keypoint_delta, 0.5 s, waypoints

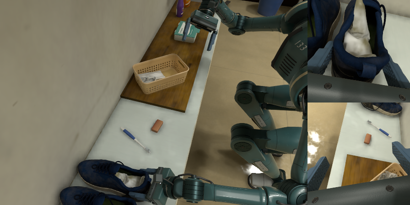R 184 543 845, -28 62 -73, -92 -38 3, 110. L -50 786 346, -82 48 31, 36 0 93, 80. Camera 842, 0 73 68, 100 0 0

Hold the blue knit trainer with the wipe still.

R500514457438485510546545524 L565472528516497512504499539
